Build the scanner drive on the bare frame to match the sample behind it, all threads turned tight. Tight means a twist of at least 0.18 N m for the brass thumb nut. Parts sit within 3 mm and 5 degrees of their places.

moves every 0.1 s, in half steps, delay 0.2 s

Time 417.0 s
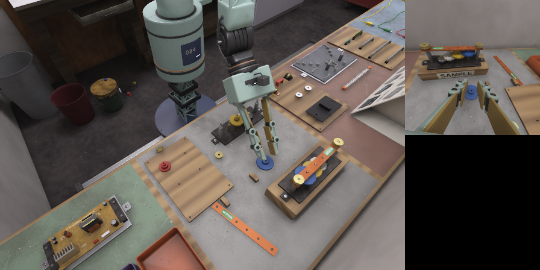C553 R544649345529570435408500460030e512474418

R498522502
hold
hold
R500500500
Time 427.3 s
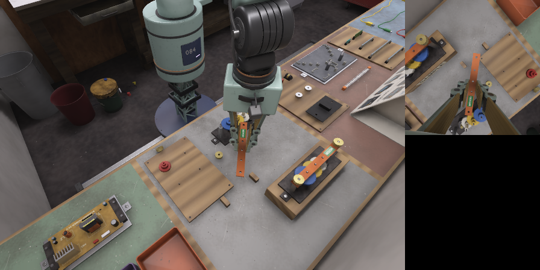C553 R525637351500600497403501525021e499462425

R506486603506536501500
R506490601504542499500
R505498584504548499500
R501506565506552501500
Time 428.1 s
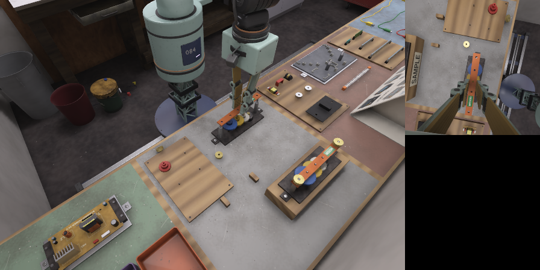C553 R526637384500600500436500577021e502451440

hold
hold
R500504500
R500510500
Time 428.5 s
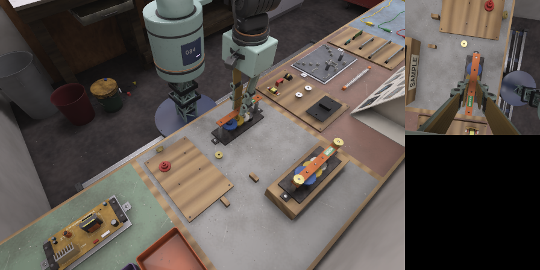C553 R526637383499600500436500577021e502451440

R500516500
R500520500500502500500
R500520500
R500518500
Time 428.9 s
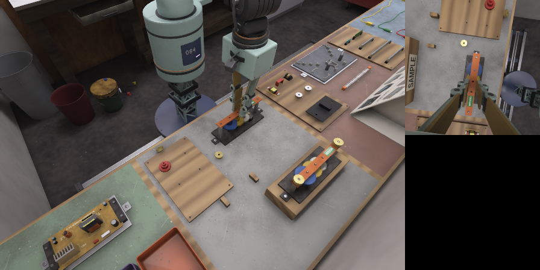C553 R526640383499600500436500577021e503453438

hold
R500502500
hold
hold
R500502500500500500515
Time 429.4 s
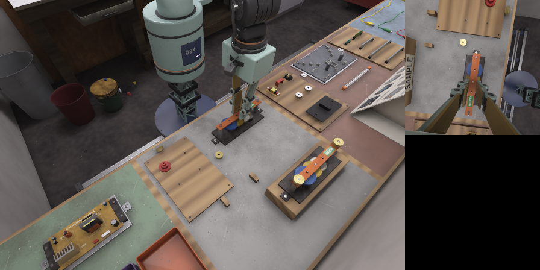C553 R526642383499600500436500577021e504454436

hold
hold
hold
hold
hold
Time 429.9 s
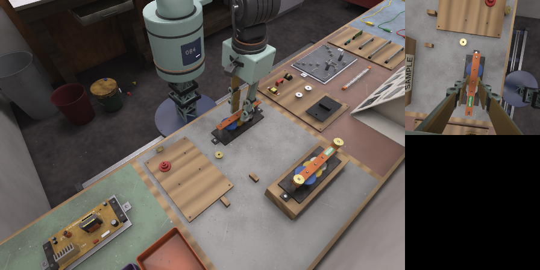C553 R526642383499600500436500577036e504454436

R500488500
R500470500
R497458496500492500500
R494460487500482500500
R482470467502474500500
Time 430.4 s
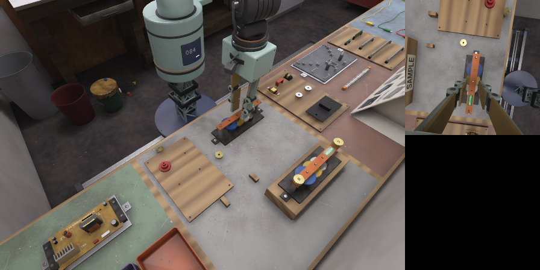C553 R526637383500600499435500576036e502451440

R470484444502474500500
R458502426500478500500
R455512417500482500500
R452520415500482500500
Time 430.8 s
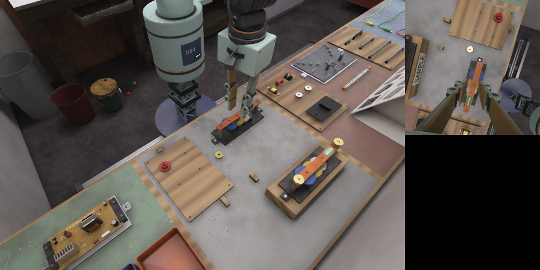C553 R520633372500600500422500562036e497452436

R452532415498480500500
R459540428496476501500
R470548444496470501500
R482552467496472501500
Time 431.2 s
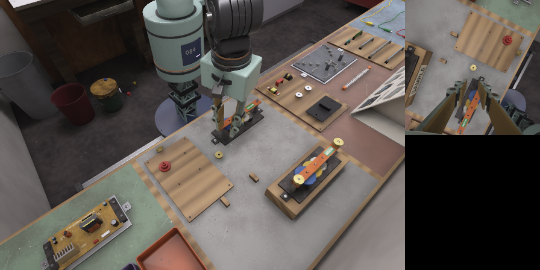C553 R510639354501600502413500549036e491461423

R491548485496482501500
R498532498
R500514502
hold
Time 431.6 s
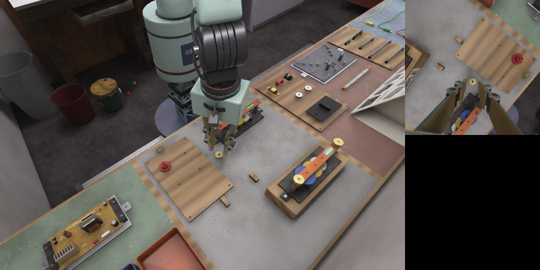C553 R508648350501600502407500536036e490468416

hold
hold
R500518500
R500534500
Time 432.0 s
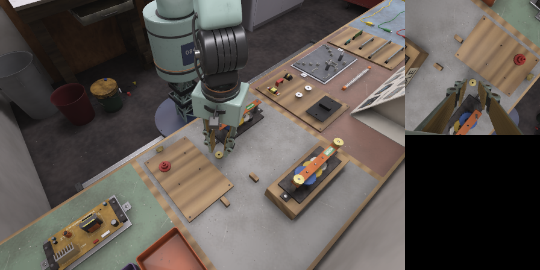C553 R508649350500600500407500536036e491468416

R500538500
R500526500
R500514500
hold
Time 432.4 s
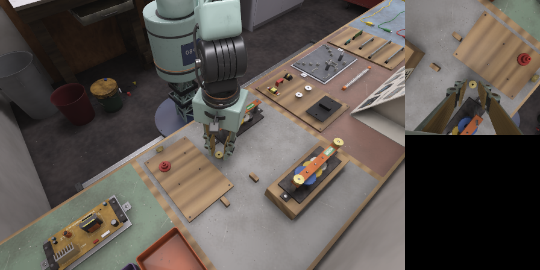C553 R508655350500600500407500536036e492472413

hold
hold
R500500500500498500464
hold
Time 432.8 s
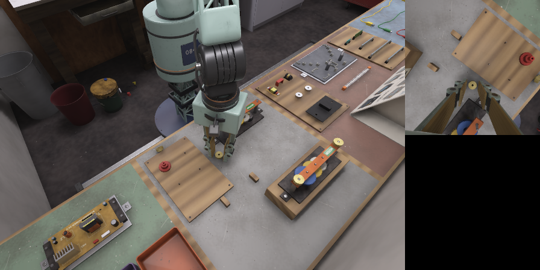C553 R508656350500600500407500536036e492473412

hold
hold
hold
hold
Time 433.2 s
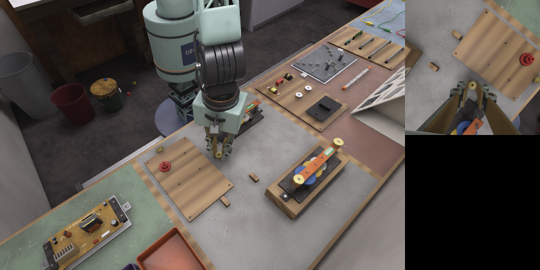C553 R508656350500600500406500535023e492473412

R500496500
R500478500
R500456500500496500500
R505444507500476500500
R511448516500454502500
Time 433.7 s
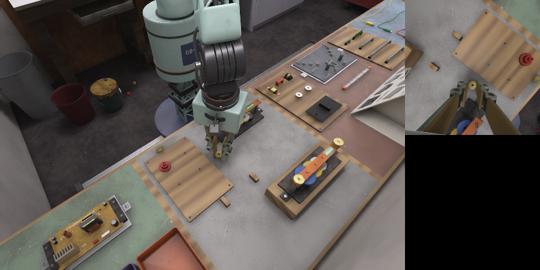C553 R508651350500600500406501534022e491469415

R524454530500440502500
R537462546502436500500
R548468565502434500500
R556470575502434500500
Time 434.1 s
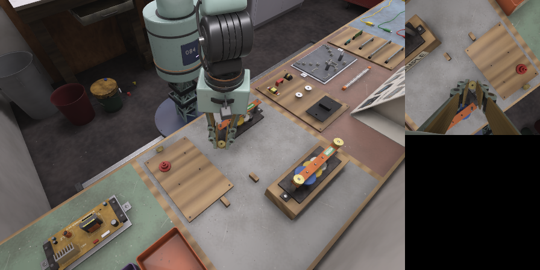C553 R513641356500600499400500492022e493461424

R559474581502436502500
R561478583502440500500
R564484586504442499500
R564486586504442499500
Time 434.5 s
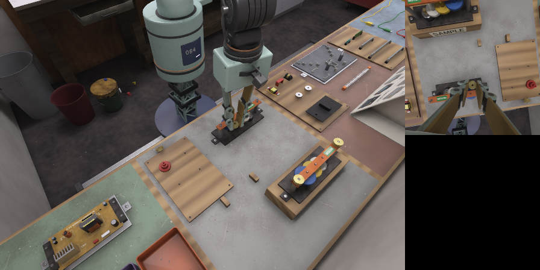C553 R526635374499600498416498446022e501453437

R561490581504438499500
R554494574506436499500
R545502557506434499500
R532510541504438497500
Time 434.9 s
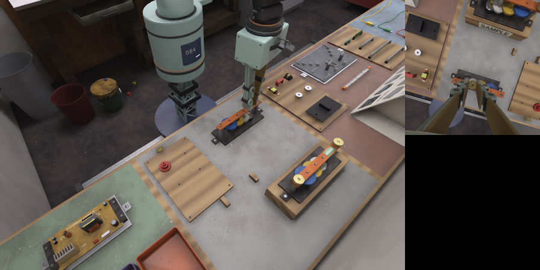C553 R537633390499600498445498417022e509448448

R518514521504454497500
R508516509504472497500
R502512502502486500500
hold
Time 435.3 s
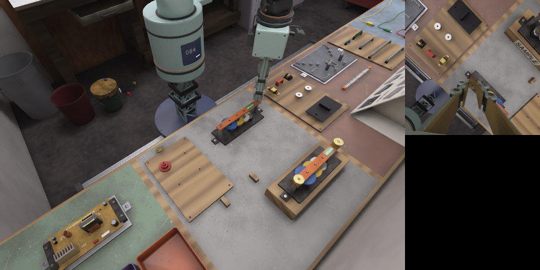C553 R543635397500600499482499402022e513449449

hold
hold
R498504500
R498508500
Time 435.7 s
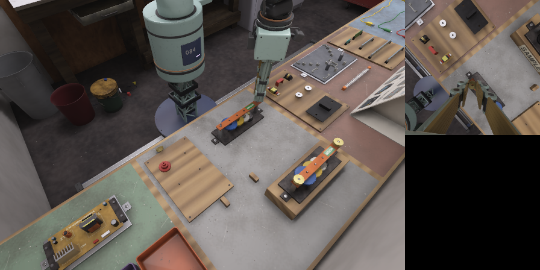C553 R543636397500600500486500401022e513449448

R500512500
R500512500
R500512500
R500510500500504500500
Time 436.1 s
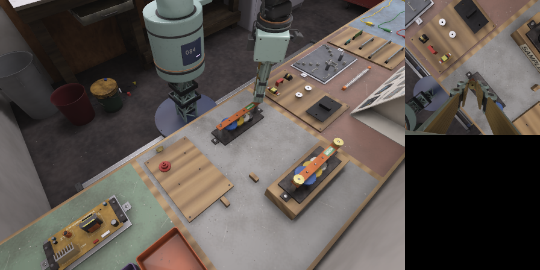C553 R543638398500600500486500401022e514450447

R500506500500532498500
R500504498500562498500
R500504498500576500500
R500504498500578502500
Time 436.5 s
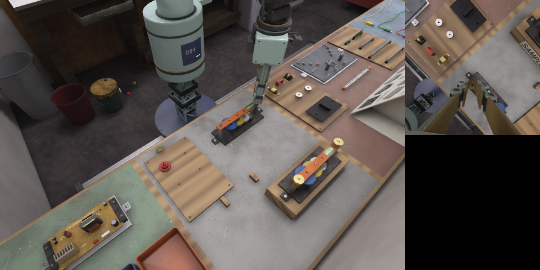C553 R543639398501600500463500407022e513451446

R500504498500578500500
R500504500500578498500
R500504498500578500500
R500504498500578500500
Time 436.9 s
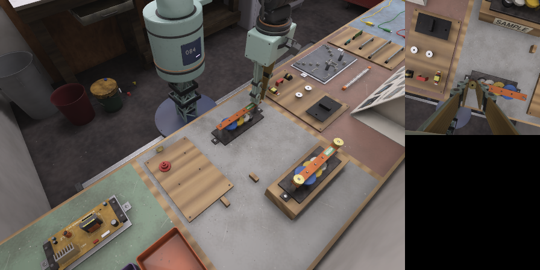C553 R543639398500600500418500443022e514451446

R500504498500578500500
R500504498500578500500
R500504498500578500500
R498504498500578500500
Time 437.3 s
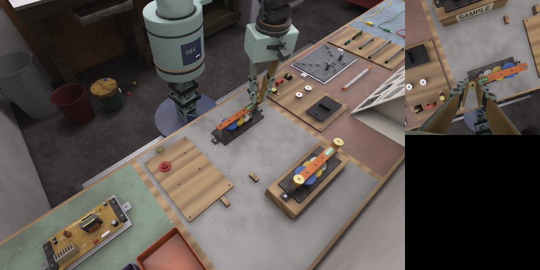C553 R543639398500600500400500492022e514451446

R498504498500578500500
R498504498500578500500
R498504498500578500500
R498504498500578500500
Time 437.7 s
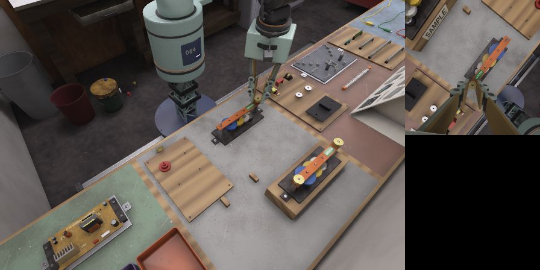C553 R543639398500600500413500549022e514451446

R498504498500578500500
R498504498500578500500
R498504498500578500500
R498504498500578502500
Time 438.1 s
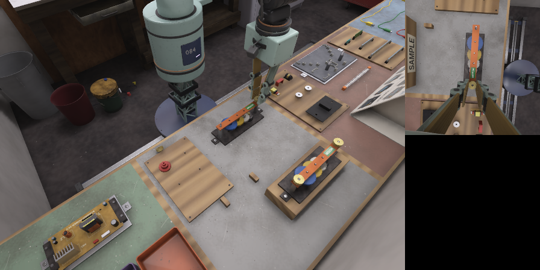C553 R543639398501600500462500592022e514451446

R498504498500578502500
R498504498500578500500
R498504500500578500500
R498504500500578500500
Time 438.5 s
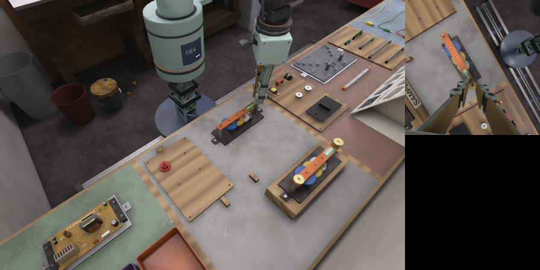C553 R543639398500600500512500599022e514451446

R498504500500578502500
R498504498500572500500
R498504500500544500500
R498504500500516500500
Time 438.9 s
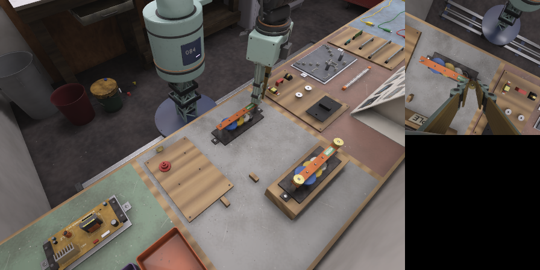C553 R543639398500600500570500572022e514451446

hold
hold
R498504500500500502511
hold
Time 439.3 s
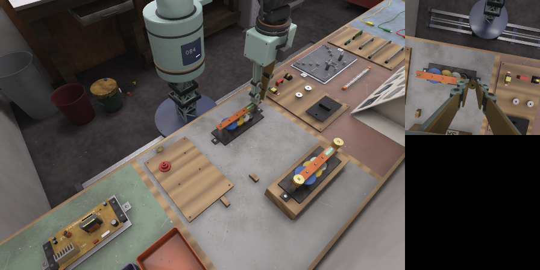C553 R543639398501600500574500567022e514451446

hold
hold
hold
R500498500
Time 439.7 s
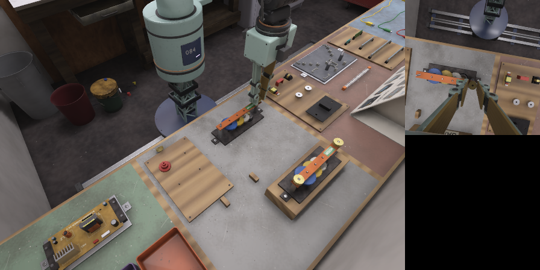C553 R543640398500600500574500567034e514451446

R500498500500494500500
R500500500500466500500
R500500500500436500500
R500500500500422500500
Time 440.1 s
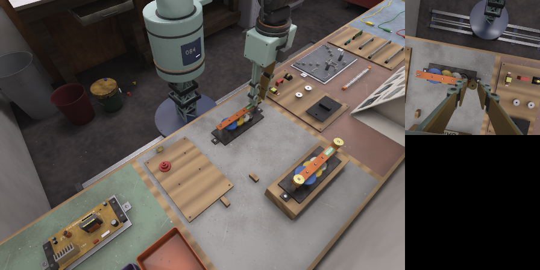C553 R543639398500600500566500575034e514451446

R500500500500420500500
R500500500500420500500
R500500500500420500500
R500500500500420500500
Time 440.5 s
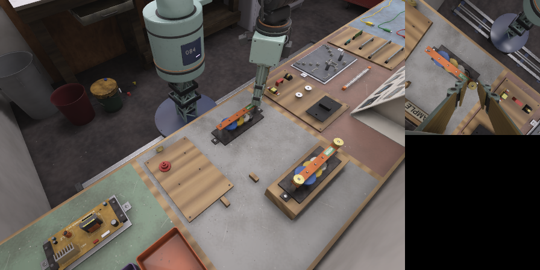C553 R543639398500600500512500599034e514451446

R500500500500420500500
R500500500500420500500
R500498500500420500500
R500500500500420500500
